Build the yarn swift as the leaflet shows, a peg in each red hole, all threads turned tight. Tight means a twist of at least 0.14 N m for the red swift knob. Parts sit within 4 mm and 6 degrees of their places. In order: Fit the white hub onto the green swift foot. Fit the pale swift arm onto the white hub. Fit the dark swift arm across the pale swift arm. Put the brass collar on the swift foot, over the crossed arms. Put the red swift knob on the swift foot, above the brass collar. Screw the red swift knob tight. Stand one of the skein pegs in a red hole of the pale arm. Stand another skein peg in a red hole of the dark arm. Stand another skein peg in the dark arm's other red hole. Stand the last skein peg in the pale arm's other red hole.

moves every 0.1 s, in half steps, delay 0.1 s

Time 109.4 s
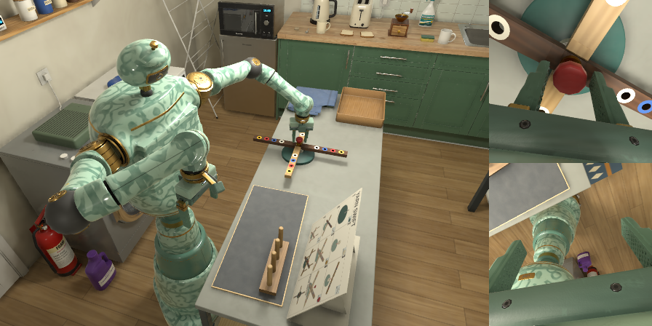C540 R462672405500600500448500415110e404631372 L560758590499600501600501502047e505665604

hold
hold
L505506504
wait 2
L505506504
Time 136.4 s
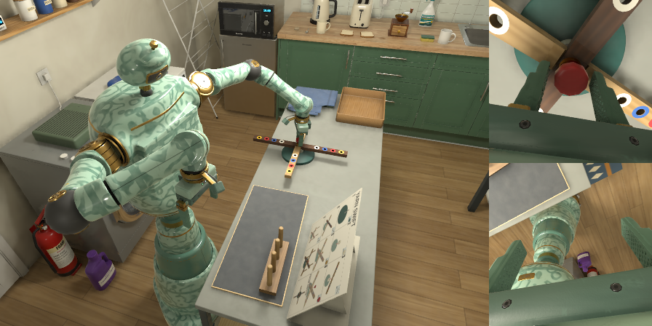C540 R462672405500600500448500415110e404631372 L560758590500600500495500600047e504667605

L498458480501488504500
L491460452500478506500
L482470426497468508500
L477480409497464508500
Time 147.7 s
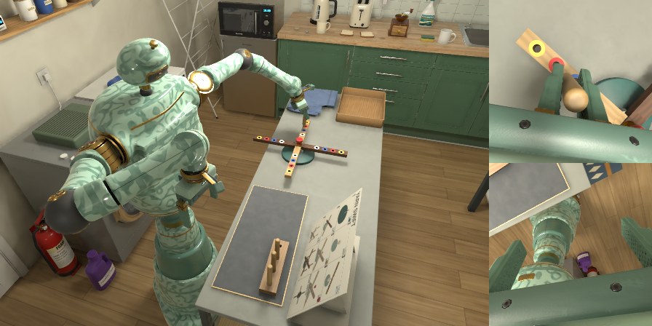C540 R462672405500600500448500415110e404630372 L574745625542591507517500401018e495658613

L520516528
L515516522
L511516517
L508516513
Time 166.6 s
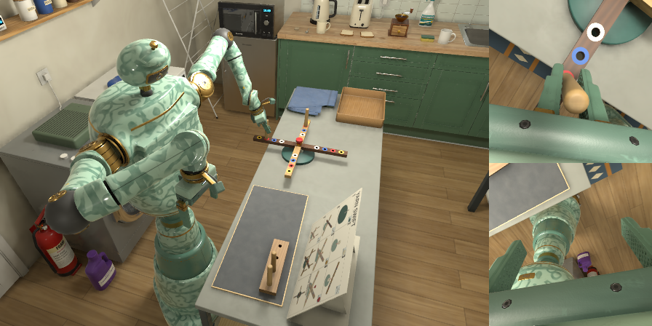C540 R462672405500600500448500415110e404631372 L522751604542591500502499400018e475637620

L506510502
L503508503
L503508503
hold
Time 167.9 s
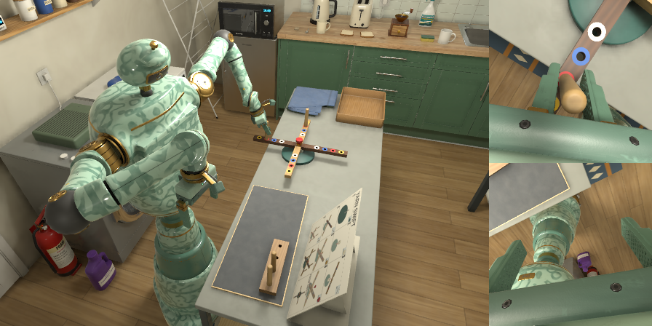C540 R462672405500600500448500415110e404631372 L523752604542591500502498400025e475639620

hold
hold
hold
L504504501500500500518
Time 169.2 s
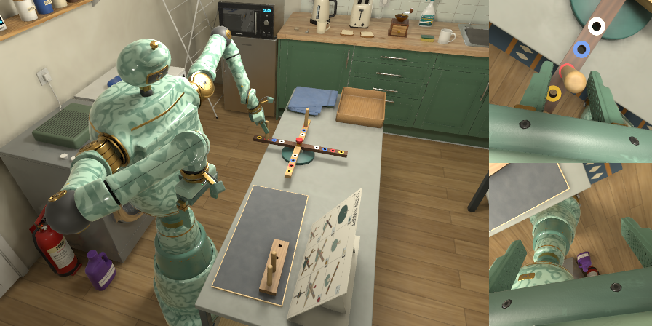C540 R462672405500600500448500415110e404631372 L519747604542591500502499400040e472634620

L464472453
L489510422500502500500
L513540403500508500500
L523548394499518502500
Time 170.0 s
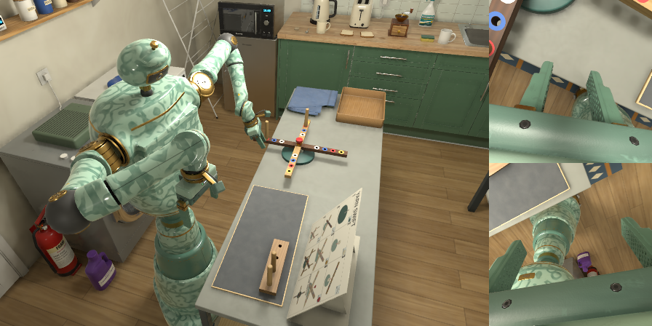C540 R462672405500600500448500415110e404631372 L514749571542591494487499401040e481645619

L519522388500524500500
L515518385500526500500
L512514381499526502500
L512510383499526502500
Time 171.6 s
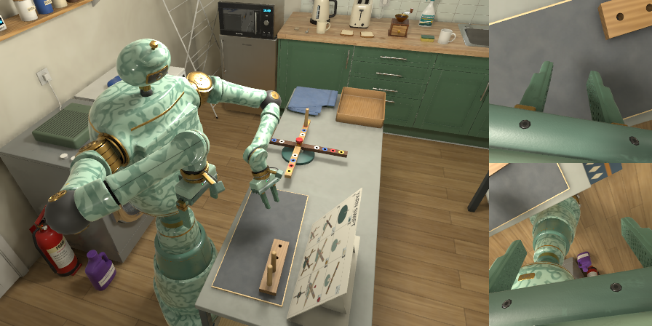C540 R462672405500600500448500415110e404631372 L517748474528591469425500434040e524684562

L496480386498524499500
L494480385499524502500
L493480389499526502500
L491482393500524500500
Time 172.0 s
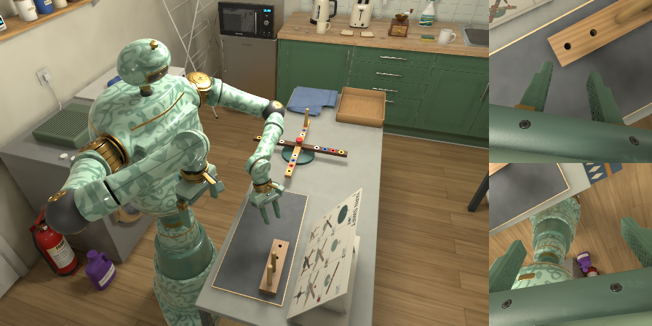C540 R462672405500600500448500415110e404631372 L514743450522591464414500448040e525684542

L492486402498522499500
L493494417500518500500
L497502442500512500500
L500508464498508499500
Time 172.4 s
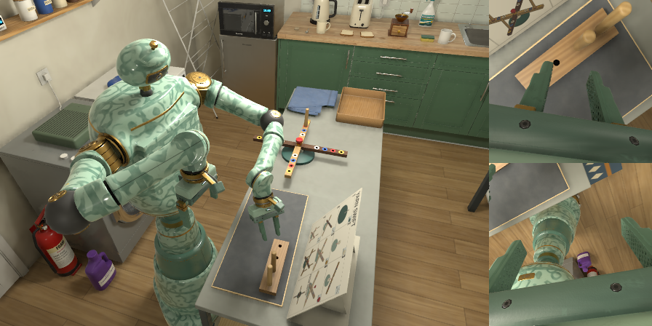C540 R462672405500600500448500415110e404631372 L512739430516591461407501463040e522683524

L502510484
L504508495
hold
hold
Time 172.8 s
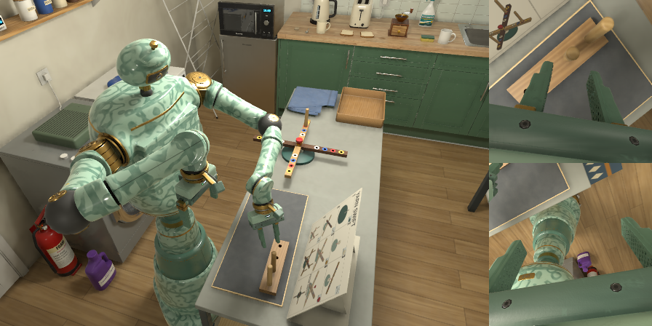C540 R462672405500600500448500415110e404631372 L511740425515590460406501466040e520684520

hold
hold
L504512499
L506522496
L506538489501500503500
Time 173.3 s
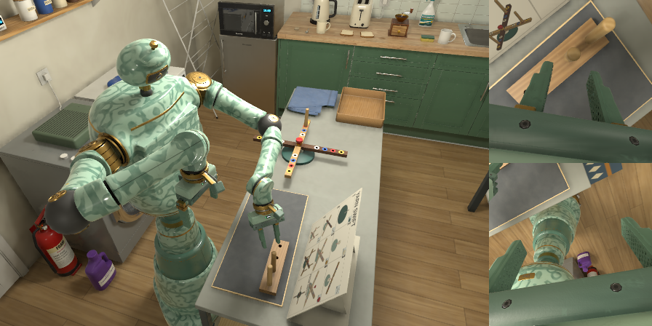C540 R462672405500600500448500415110e404631372 L511741424515590460406501466040e520684520

L510552482
L512564477e469522455
L513570475e464522453
L511564476
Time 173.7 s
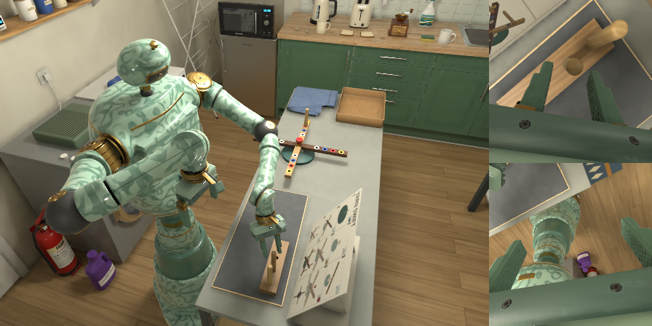C540 R462672405500600500448500415110e404631372 L513752420514591461406500466040e516688516

L509550482
L508536488
L507522492
L506512496
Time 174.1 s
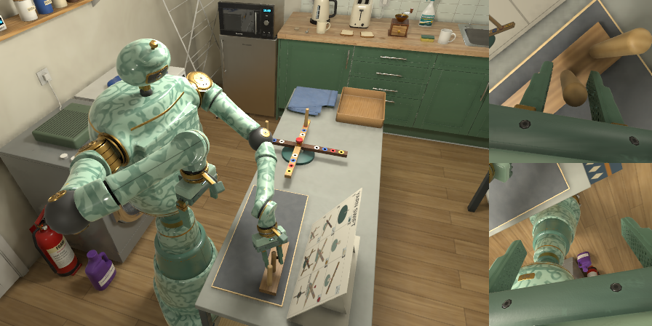C540 R462672405500600500448500415110e404630372 L514761416514591460406500466040e510692510

hold
hold
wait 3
L503504499
hold
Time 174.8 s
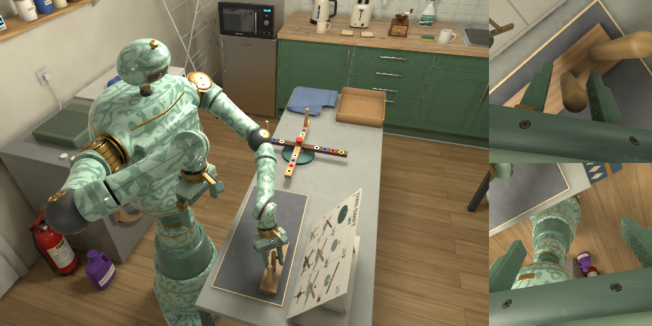C540 R462672405500600500448500415110e404630372 L514761416514591460406500466040e510693510

hold
L502504501
hold
L502504501499500502460
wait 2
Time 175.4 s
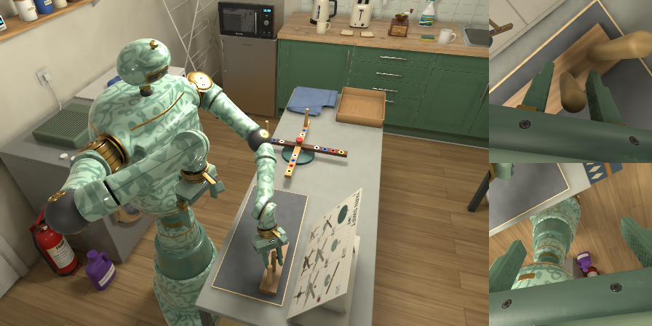C540 R462672405500600500448500415110e404630372 L514761416514591460406500466038e510693510

hold
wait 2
L504498499
L504492499
L504480501
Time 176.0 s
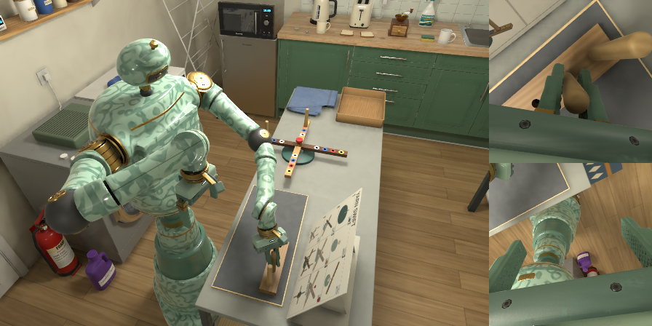C540 R462672405500600500448500415110e404630372 L514761416514591460406499466017e510693510

L507470505500498500500
L517458525502494501500
L531456551502488501500
L547464578500482500500
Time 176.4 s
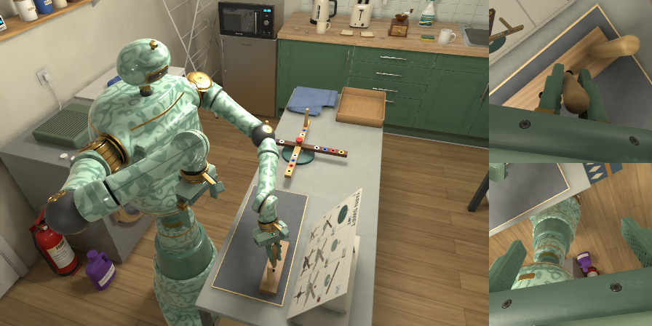C540 R462672405500600500448500415110e404630372 L515753419515591461407500463017e513690512

L555476596500480500500e541478570
L559484604502480501500
L560488606501480503500
L559494604501478503500
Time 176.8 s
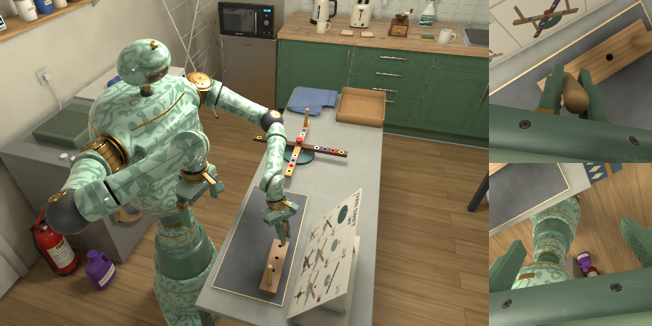C540 R462672405500600500448500415110e404631372 L526747438521591463413500451017e522686529

L560494606502478501500
L559494608500478500500
L557496607500480500500
L558498605502480501500
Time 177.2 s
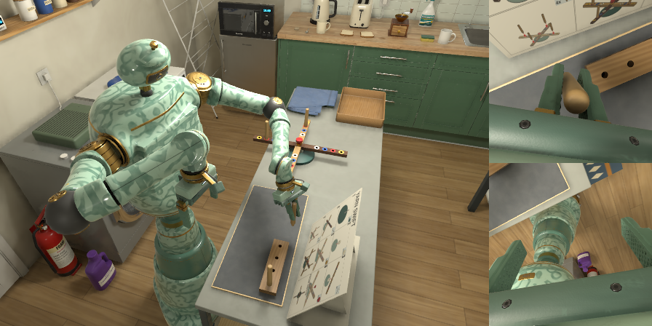C540 R462672405500600500448500415110e404631372 L538745460526591466422500438017e526683549

L558496605502478501500
L558496605499478502500e494470572
L560498606500480500500e489474568
L560498606502480501500e485474565
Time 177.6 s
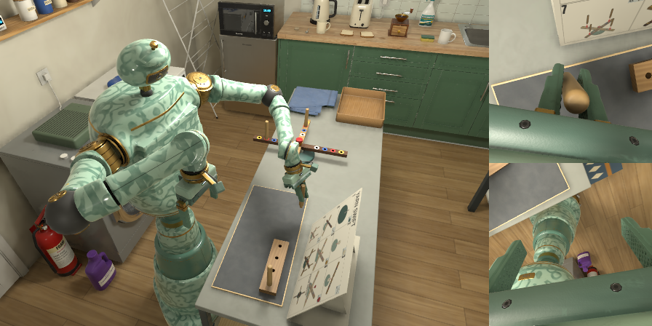C540 R462672405500600500448500415110e404631372 L549743481531591471432499427017e524679567

L556498605502478501500
L558498605500478500500
L559498604500480500500
L559500608502480501500
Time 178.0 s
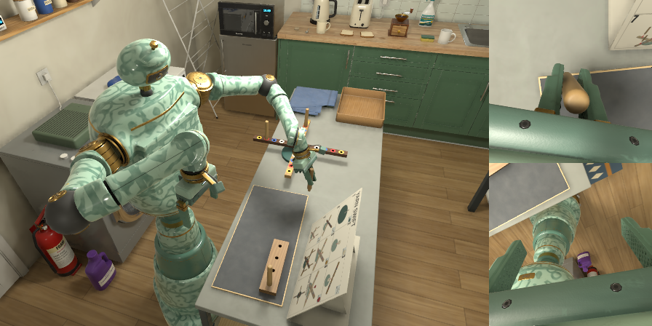C540 R462672405500600500448500415110e404631372 L561742503535591476444500417017e520674581

L558500605502480501500
L556502605500478500500
L558500605500478500500
L557502607500480500500
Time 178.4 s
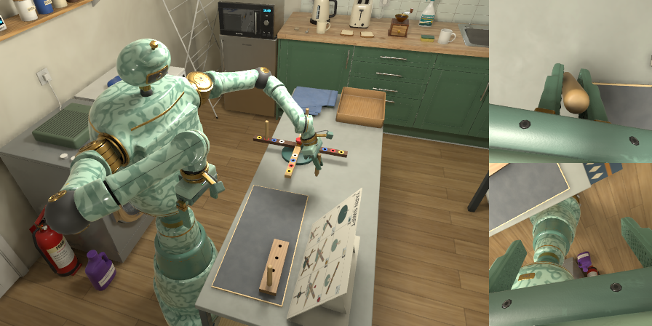C540 R462672405500600500448500415110e404631372 L573741524538591482457500410017e515670591

L558502605501480503500
L557504607502480501500
L558506605500478500500
L557508603500480500500
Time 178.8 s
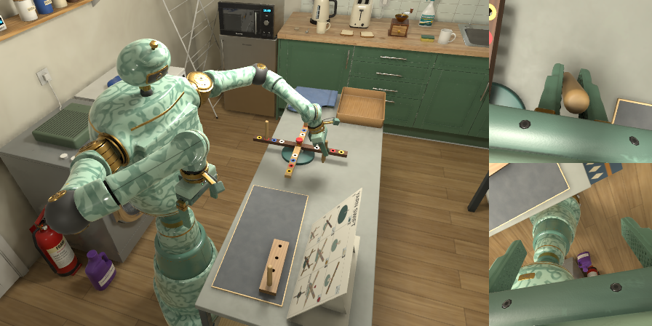C540 R462672405500600500448500415110e404631372 L584740546540591488470500405017e512668596

L558510601500480500500
L550516588502482501500
L541520570502486501500
L529520544502492501500e496490505
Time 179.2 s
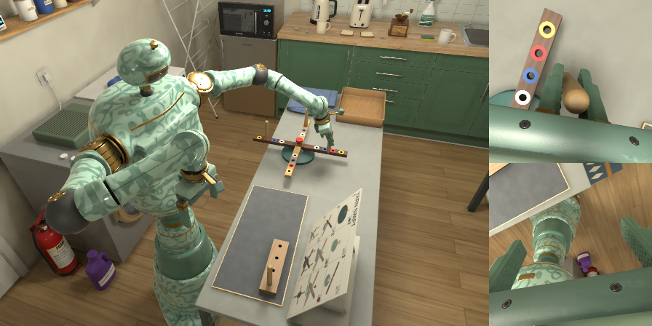C540 R462672405500600500448500415110e404631372 L593742563541591492482500402017e512669596

L518520526500494500500
L512516513
hold
hold
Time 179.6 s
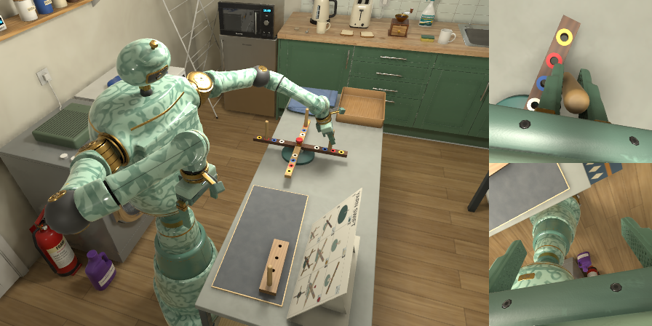C540 R462672405500600500448500415110e404630372 L597745570541591495487500401017e513670594

hold
L513506507500500500509
L521506512
L527508518
L531510521499500502509
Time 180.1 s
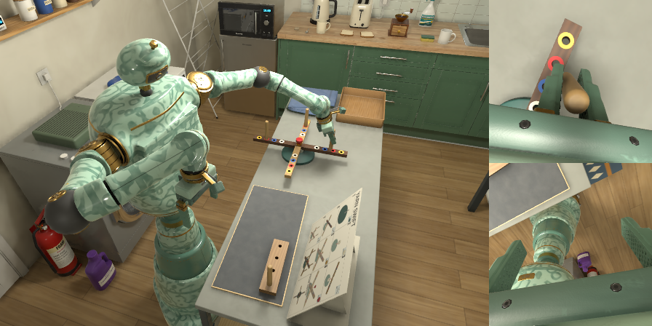C540 R462672405500600500448500415110e404630372 L598745571542591495487500401018e514670594

L529512521
L526512518498500499500
L521512512
L518512509
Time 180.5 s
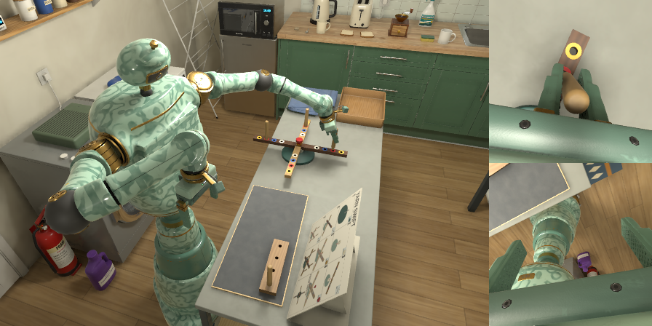C540 R462672405500600500448500415110e404630372 L602746574542591494487499401018e515673590

L514512507
L511512506
L509510503
hold
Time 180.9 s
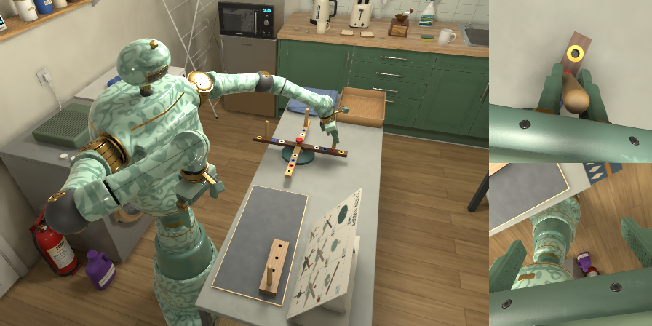C540 R462672405500600500448500415110e404630372 L602747574542591494487499401018e516674589

L511508504
hold
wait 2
L511508506
L511510506
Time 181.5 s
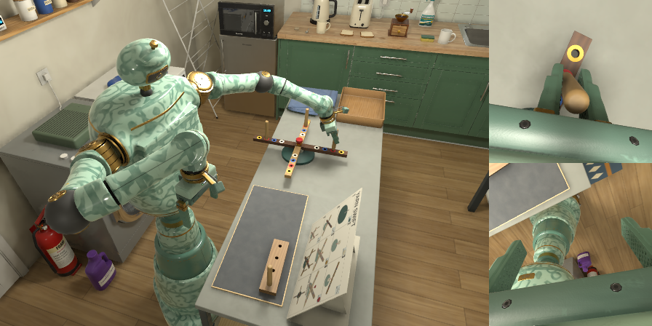C540 R462672405500600500448500415110e404630372 L602747574542591494487499401018e516674589

L511512504
hold
L511510504
hold
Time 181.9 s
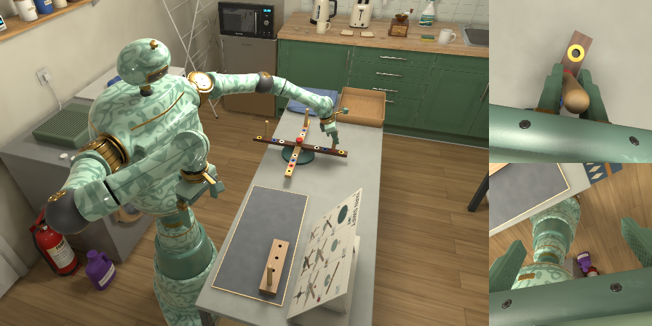C540 R462672405500600500448500415110e404630372 L602748574542591494487499401018e516674588

L511510504
hold
L511510504
hold
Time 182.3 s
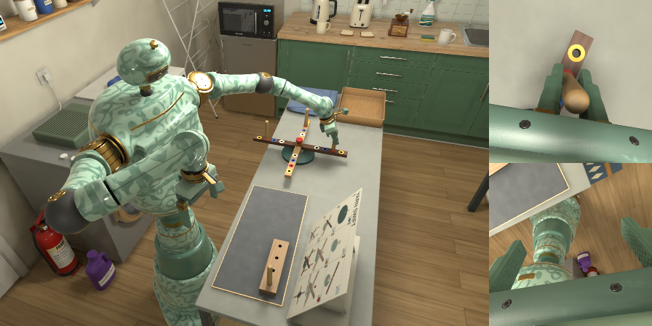C540 R462672405500600500448500415110e404630372 L602749574542591494487499401018e516675588

L511510504
hold
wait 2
L511510504
L511512504
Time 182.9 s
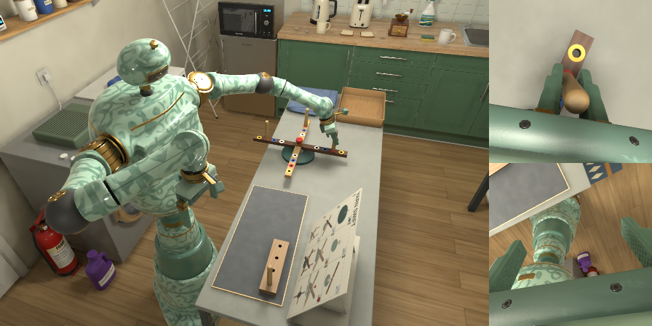C540 R462672405500600500448500415110e404630372 L602749574542591494487499401018e516675588

L513516505
L513516505
L511516504
L511514504
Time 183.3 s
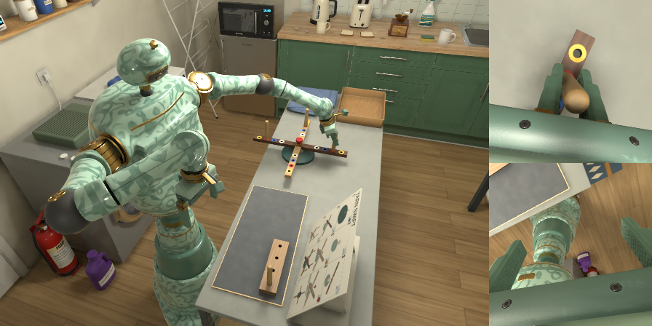C540 R462672405500600500448500415110e404630372 L603751574542591494487499401018e516676587

hold
hold
hold
L513508505500500500510
L513508505500500500503
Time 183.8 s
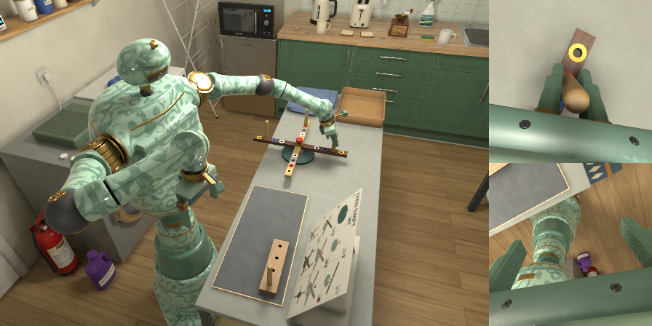C540 R462672405500600500448500415110e404630372 L602752574542591494487499401018e517677587

hold
L511506504501500503497
hold
L511506504500502500497
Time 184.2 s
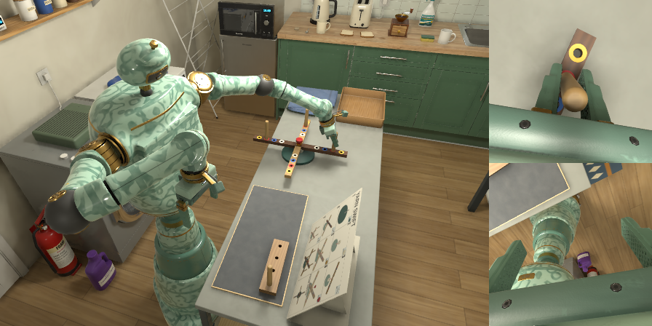C540 R462672405500600500448500415110e404630372 L603752574542591494487499401025e517677586

hold
hold
hold
hold
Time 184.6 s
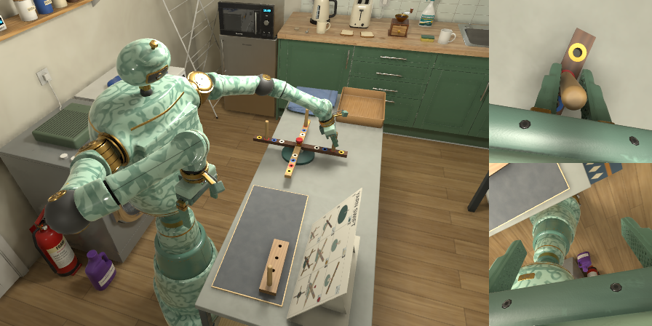C540 R462672405500600500448500415110e404630372 L602752574542591494486499401022e516676587

L513508505499500502518
hold
hold
hold
L509502505
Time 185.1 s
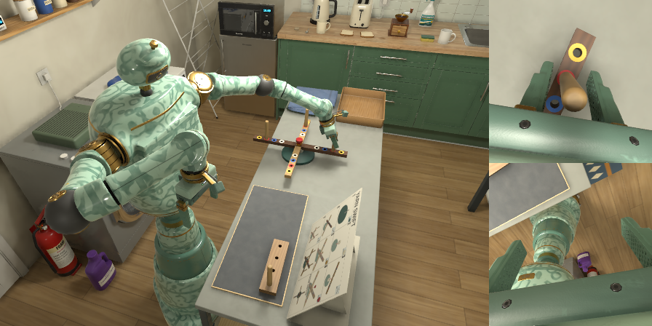C540 R462672405500600500448500415110e404630372 L603752574541591493486499401040e517677586

L502496507
L491482507
L476466507
L462452499500502500500
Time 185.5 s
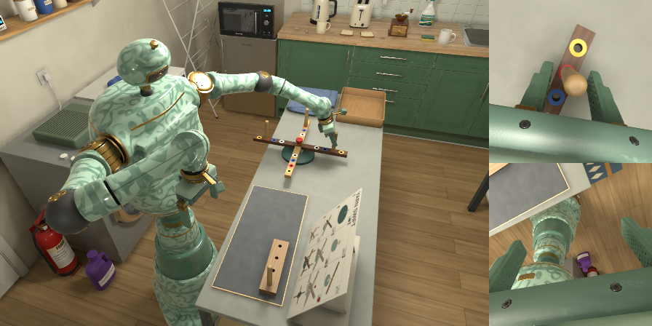C540 R462672405500600500448500415110e404631372 L600748575542591494486499401040e515674590

L449448482499506502500
L445456453499512502500
L445474423499516502500
L447490405499520502500
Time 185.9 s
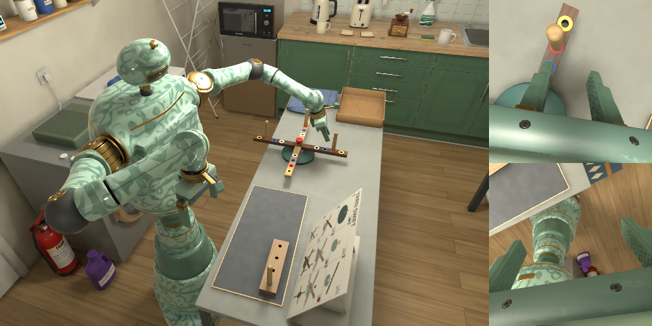C540 R462672405500600500448500415110e404630372 L588738569541591492481500402040e507665602

L450496395499520502500
L452498396499520502500
L453498394497520501500
L453500394497520501500
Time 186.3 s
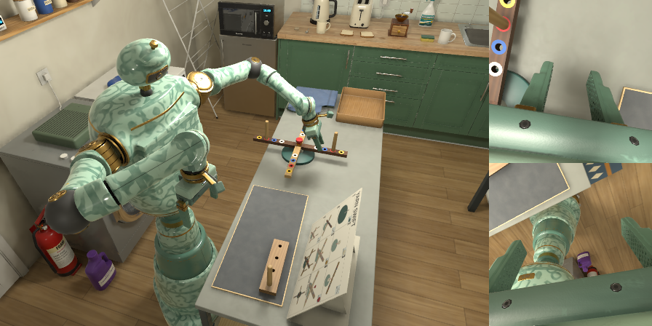C540 R462672405500600500448500415110e404630372 L576735548540591486468500405040e506664603

L451502392499520502500e520504480
L453502394500522500500e528504470
L455500395500520500500e529510466
L453502392499520502500
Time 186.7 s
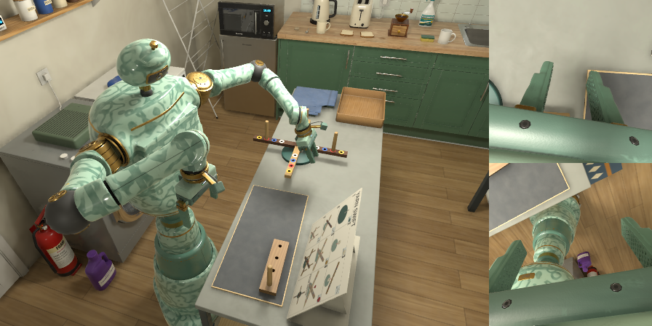C540 R462672405500600500448500415110e404631372 L565735525538590480454500411040e510666599

L453502392499520502500
L453502392499522502500
L453502392499520502500
L453504392500520500500
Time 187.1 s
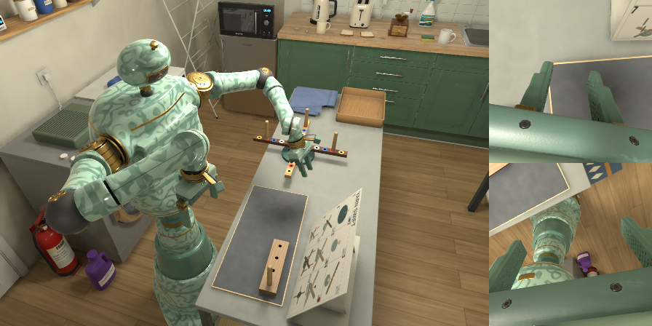C540 R462672405500600500448500415110e404631372 L553734503534591475442499419040e517670589

L453504394500520500500
L451504393500520500500
L453504394499520502500e530514403
L455504395499520502500e526510397
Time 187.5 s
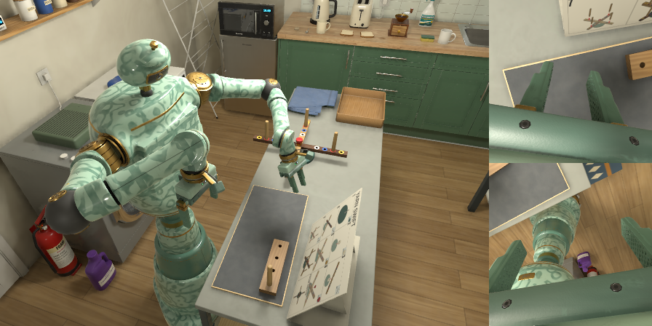C540 R462672405500600500448500415110e404631372 L542734481530591471431500428040e523675573

L453504392500520500500
L451506392500520500500
L453506394498520499500
L453506394497522501500
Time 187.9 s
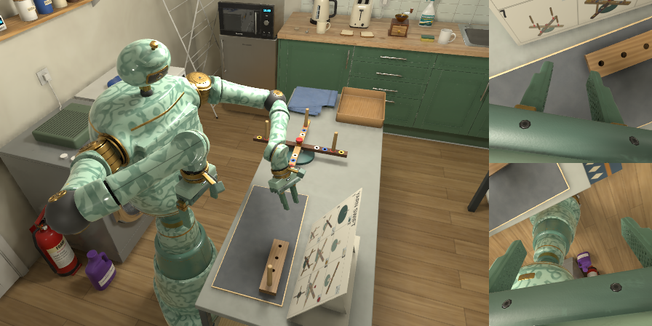C540 R462672405500600500448500415110e404631372 L531734459526591467421500438040e527678554

L452506396499520502500
L453506394500520500500
L451508393500520500500
L452512396500520500500
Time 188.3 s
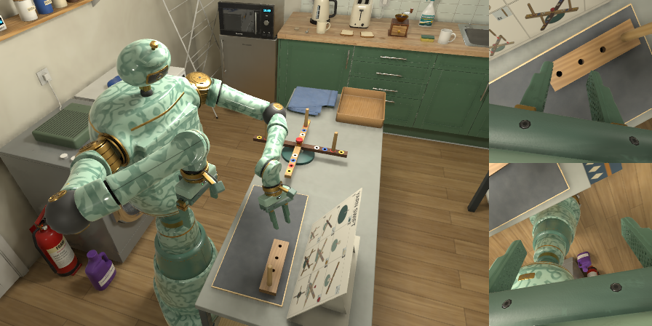C540 R462672405500600500448500415110e404631372 L520734437521591463413500450040e525681534

L453514399497520501500
L458516409497518501500
L467518427498514499500
L476520447500510500500
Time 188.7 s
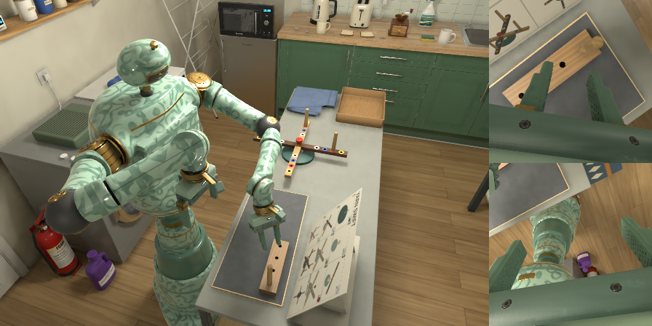C540 R462672405500600500448500415110e404631372 L510737417515591461407499462040e518683515

L490520469500508500500
L498516487
L503512497
hold
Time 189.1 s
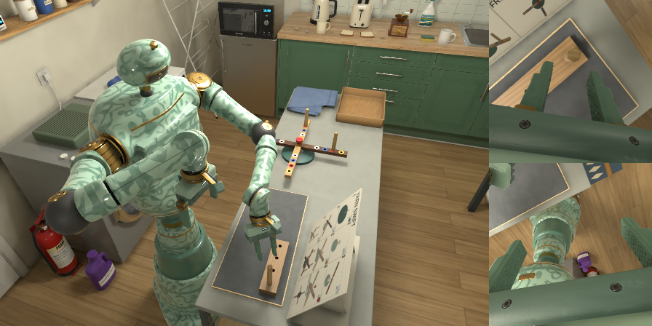C540 R462672405500600500448500415110e404631372 L507740411514591460406500466040e513684507

hold
hold
L504510499
L504520495
L504538489e475506470
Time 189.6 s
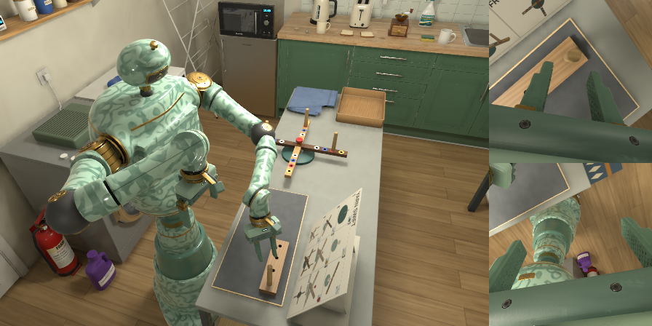C540 R462672405500600500448500415110e404631372 L507741411514591460406500466040e513685507

L508552484
L511564476
L513570475
L512564477
